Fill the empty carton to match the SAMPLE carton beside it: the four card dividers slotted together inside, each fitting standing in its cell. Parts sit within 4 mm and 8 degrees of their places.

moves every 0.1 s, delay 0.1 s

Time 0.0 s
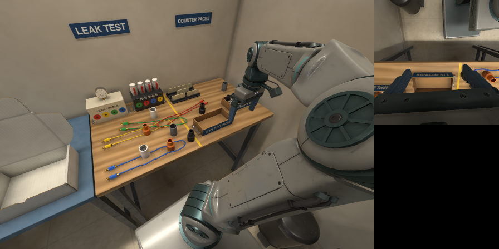C545 R561599356500600501416500445110e551530269 E467545

hold
E494501
E478503
E454507
E426511
E398515
E374519
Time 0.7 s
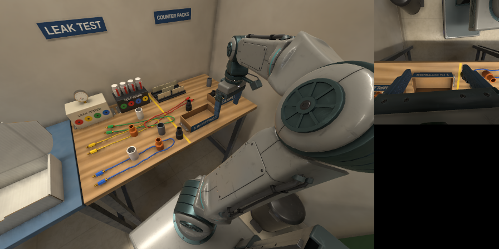C546 R541598363500600501426500433110e544530275 E458546

E353522
E338524
E327525
E323526
E324526
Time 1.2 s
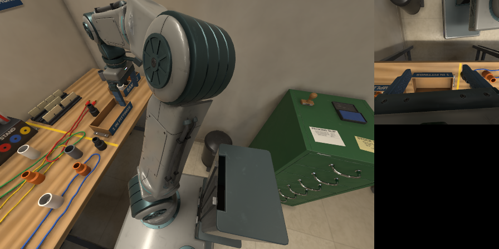C553 R436596351500600500492500400110e499527290 E414553

E332525
E344523
E362520
E385517
E411513
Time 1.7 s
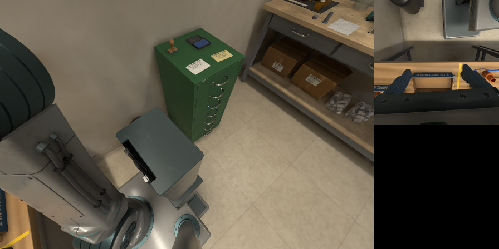C560 R366593256499600500572500430110e453524265 E364560

E441509
hold
hold
hold
hold
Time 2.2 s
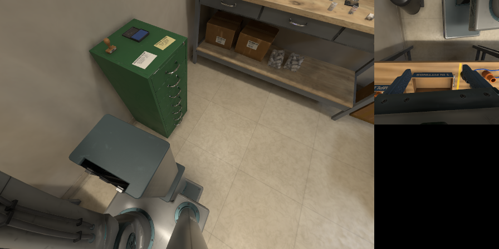C563 R364592211500600500590500457110e444523247 E346563

hold
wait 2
B497500496
B488500484
B475501466
B463502448
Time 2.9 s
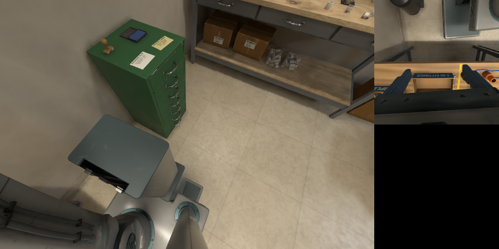C563 R365592210500600500590500457110e444523247 E345563

R500499503 B455503438
R500500502 B452503435
B455503439
B462502449
R500500498 B472501464
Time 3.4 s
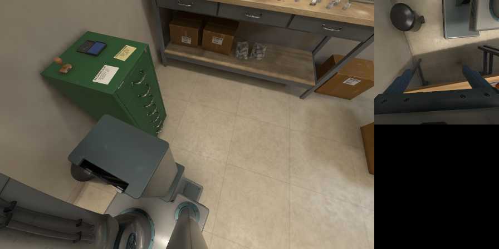C563 R364592210500600500590500457110e444523247 E345563

B486500483
R500500498 B497500494
B501500494
R500500499 B501500485
B500500474
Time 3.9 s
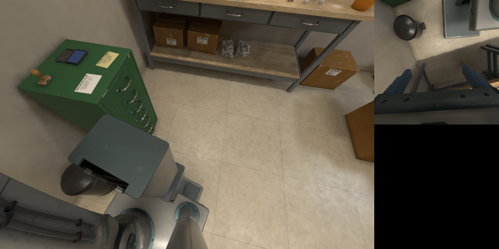C563 R365592210500600500590500457110e444523247 E345563

B500500466
B500500460
B500500454
B500500447
R500500501 B500500442
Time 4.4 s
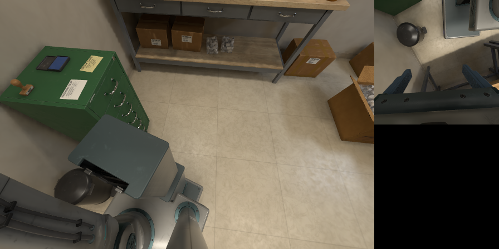C563 R364592210500600500590500457110e444523247 E345563

B500500436
B500500432
B500500427
B500500423
B500500419
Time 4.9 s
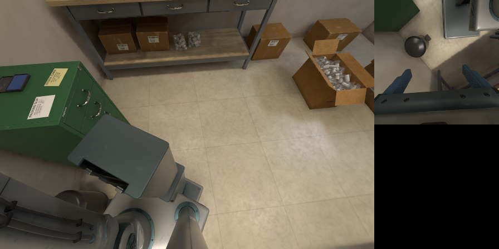C563 R364592210500600500590500457110e444523247 E345563

B500500416
B500500414
B500500413
B500500412
B500500413
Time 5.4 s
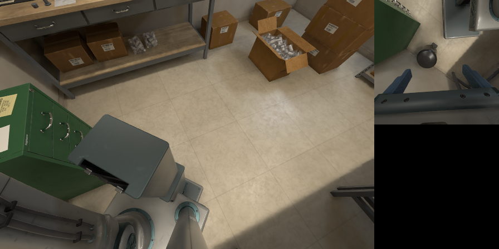C563 R364592210500600500590500457110e444523247 E345563

B500500413
B500500415
B500500417
B500500420
B500500424
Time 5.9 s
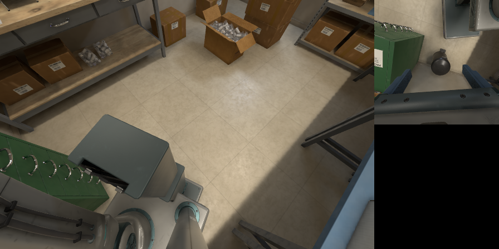C563 R364592210500600500590500457110e444523247 E345563

B500500428
B500500433
B500500438
B500500444
B500500451
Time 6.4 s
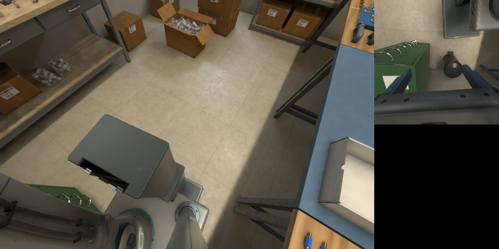C563 R364592210500600500590500457110e444523247 E345563

B500500458
B500500465
R500500499 B500500471
B500500479
B500500487
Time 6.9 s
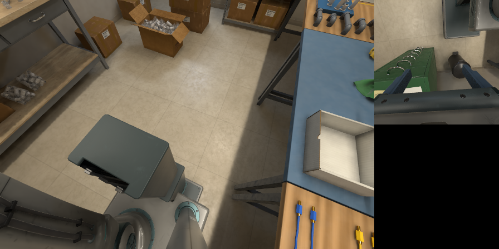C563 R364592210500600500590500457110e444523247 E345563

hold
B504500508
B511500525
R500500498 B520501545
R500500497 B525502559
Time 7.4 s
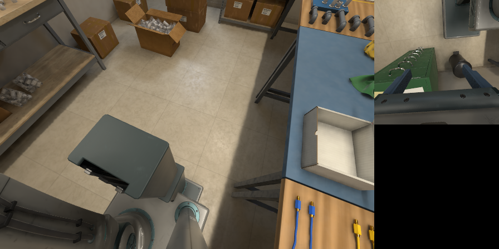C563 R364592210499600499590500457110e444523246 E345563

B527502564
B526502558
B522501546
B514501530
hold
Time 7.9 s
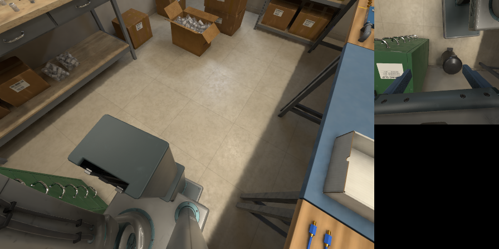C563 R365592210500600500590500457110e444523247 E345563

R500500503 B501500502
R500500502 B500500500
B501500504
B502500506
B504500509
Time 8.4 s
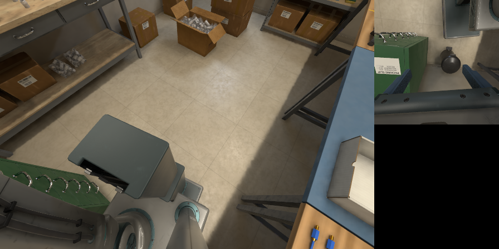C563 R364592210499600500590500457110e444523247 E345563

B504500510
B505500511
B505500512
B506500513
B506500514
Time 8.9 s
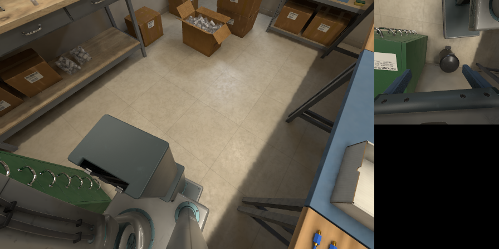C563 R365592210500600500590500457110e444523247 E345563

B506500514
B506500515
B507500516
B508500517
B508500518
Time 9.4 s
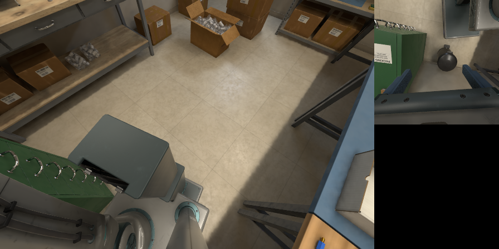C563 R365592210499600500590500457110e444523247 E345563

B508500518
B508500518
B508500518
B508500518
B508500518
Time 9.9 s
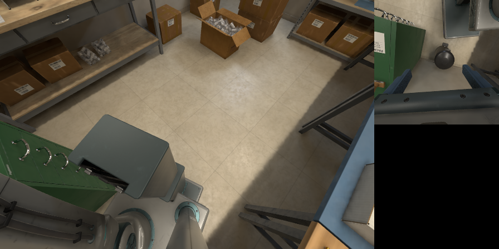C563 R365592210500600500590500457110e444523247 E345563

B508500518
B508500518
B507500517
B507500516
B507500515
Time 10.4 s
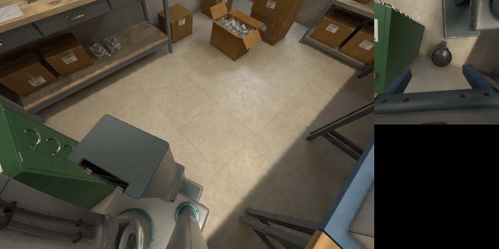C563 R365592210500600500590500457110e444523247 E345563

B506500514
B506500513
B505500512
B505500511
B504500510
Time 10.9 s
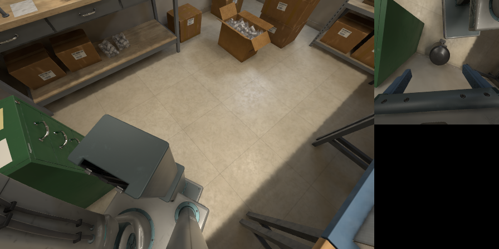C563 R365592210500600500590500457110e444523247 E345563

B504500508
B503500506
B502500505
hold
B501500502
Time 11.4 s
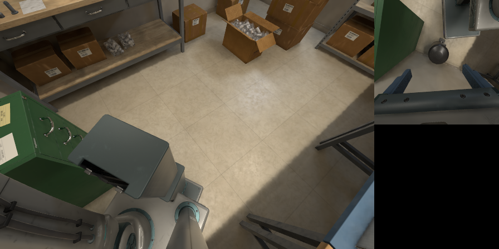C563 R365592210500600500590500457110e444523247 E345563

hold
hold
hold
hold
hold
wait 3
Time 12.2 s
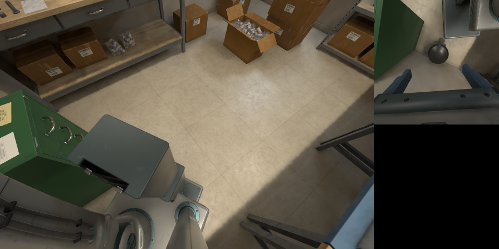C563 R365592210500600500590500457110e444523247 E345563

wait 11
E505499
E519497
E542494
E569491
E596487
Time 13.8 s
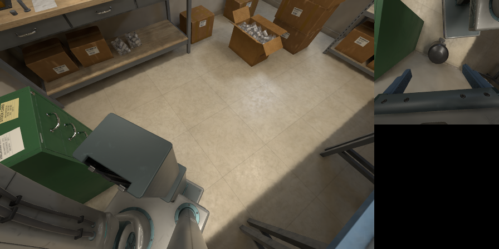C563 R364592219499600500587500451110e445523251 E349562

E621484
E642481
E659479
E671477
E678476
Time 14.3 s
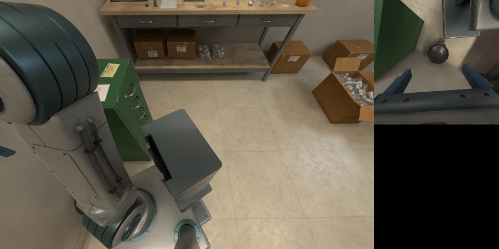C558 R385594303499600500542500409110e469525280 E385558

E680476
E676477
E667478
E652480
E633482
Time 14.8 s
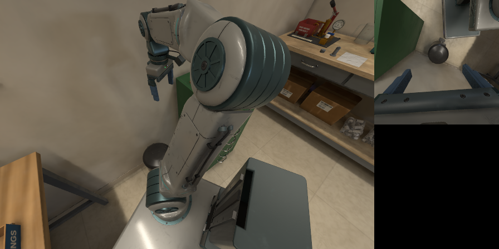C551 R494597368500600501452500412110e526528286 E439551

E610485
E584489
E555493
hold
hold
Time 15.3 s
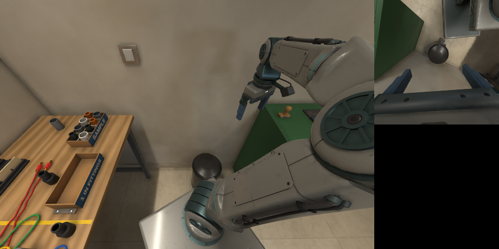C546 R574598349500600501411500454110e555530264 E473546

hold
hold
hold
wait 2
B498500505
B494500518
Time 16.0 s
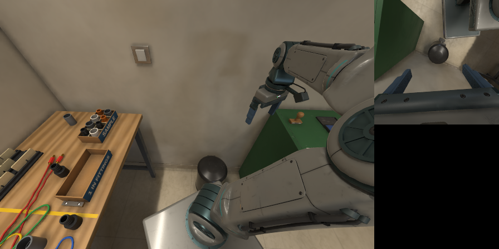C546 R577599348500600501410500456110e556530263 E474546

B488500537
B483499554
R499500500 B480499564
B480499564
B482499556
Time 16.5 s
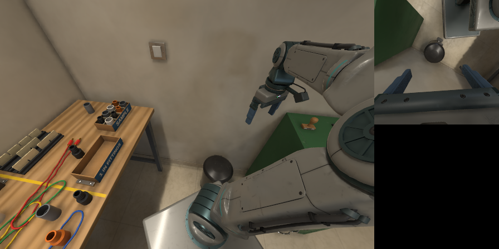C546 R577599348500600501410500456110e556530263 E474546

B487499543
B493500524
B499500509
R501500500 B506500508
B513500519
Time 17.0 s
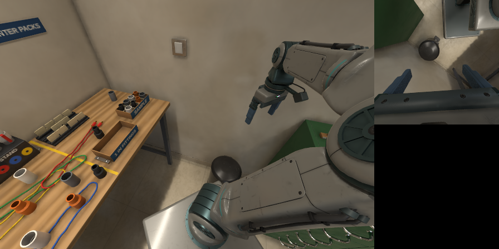C546 R577599348500600501410500456110e556530263 E474546

B520500534
R498500502 B527501546
B532501556
B537502563
B541502570
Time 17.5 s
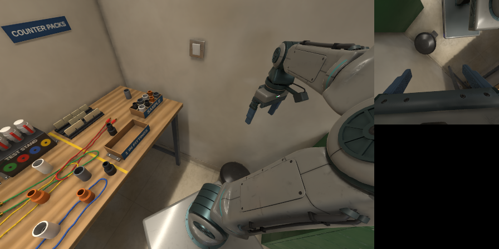C546 R577599348500600501410500456110e555530265 E474546

B544503576
B547503580
B548504582
B549504582
B548504582
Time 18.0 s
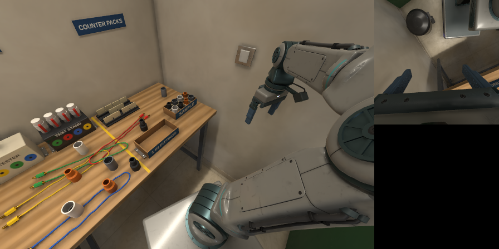C546 R577599348500600501410500456110e556530263 E474546

B546504577
B543504573
B540503566
B536503557
B530502548
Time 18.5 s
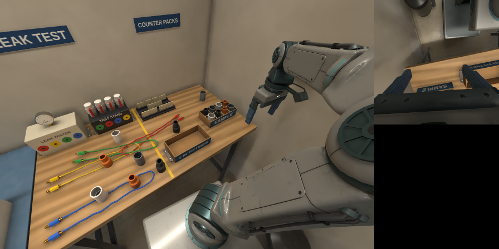C546 R577599348500600500410500456110e556530263 E474546

B524502539
B518501528
R501500499 B512501518
B505501508
hold
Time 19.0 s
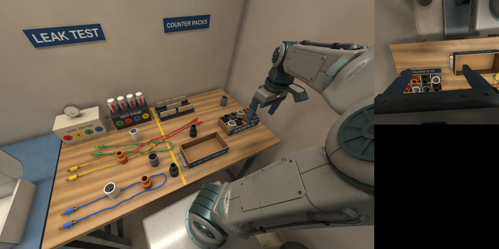C546 R577599348500600500410500456110e556530262 E474546

hold
R492502507500504500496 B500500500
R482506516500508500490
R472509526500513501500
R466511531500516501492
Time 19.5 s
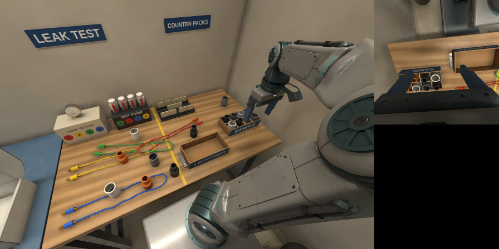C546 R574600351500600500408500462100e553528266 E474546

R464510533501517501500e475494532
R464510532501517501493e496500525
R465510531501517501500e520506523
R464512534501518501493e525509527
R462512536501518501500
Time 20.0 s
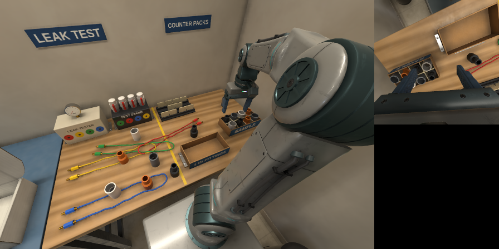C546 R556605367498600501400498491085e548527281 E474546

R460512536501519501493
R460512535501519501500
R461512535501519502493
R461511536501518502500
R461511536501518501493
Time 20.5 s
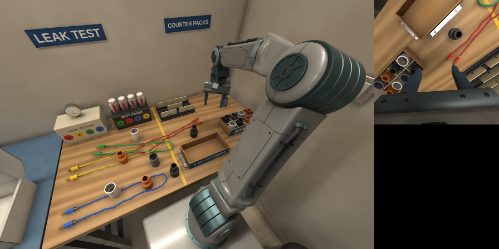C546 R534613388497600503404496529064e554534305 E474546

R460511536501519501500
R460512535501519501493
R461512535501519501500e482516538
R461512535501519502493e482519538
R461511535501519502500e488526540
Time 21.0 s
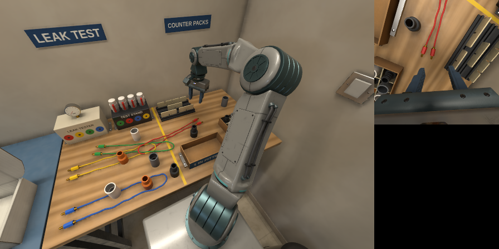C546 R515619405497600504417495556050e549541322 E474546

R462511536501518501493e489530541
R462512536501518501500e483532540
R461512535501519501494e480535539
R464511533501518501500e478535534
R469509530501516501500e477532529
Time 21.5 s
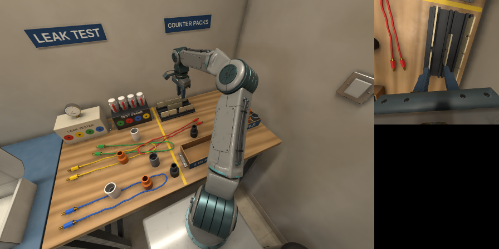C546 R493625426497600506444493583030e538561348 E474546

R475507522501512501500e479526521
R483505516501508501500
R491503509501505501500
R496501504501502500497
R499500500500500500497
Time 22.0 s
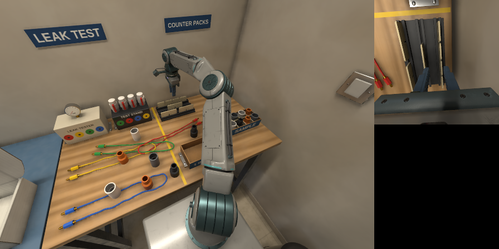C546 R483628435496600508459492591030e530569354 E474546

hold
R501500500
hold
hold
R499508502
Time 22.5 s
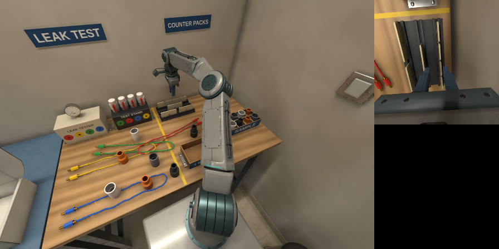C546 R483628435496600508459492591027e530570355 E474546

R498516504e502510506
R497526507e503518510
R497529507e502519510
R498528505
R498523502
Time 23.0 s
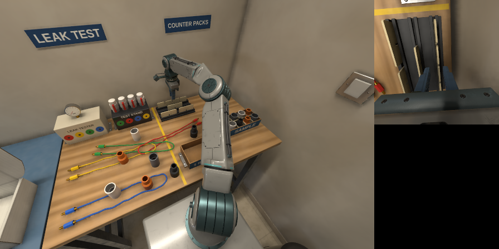C546 R482638437496600507459492591027e530576358 E474546

R500518500
R500514500
R500508500
R500503500
hold
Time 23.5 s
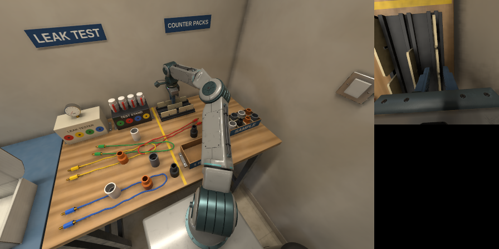C546 R481647438496600508459492591027e531580360 E474546

hold
R500499500500500500473
hold
hold
hold
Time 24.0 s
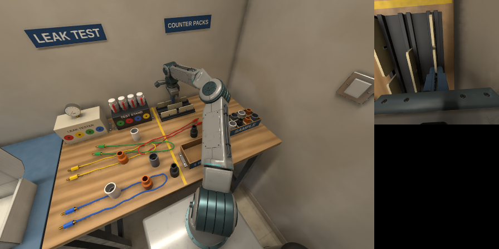C546 R481647438496600508459492591003e531580360 E474546

R500498500
R500488499
R501476497
R505465488
R510461477
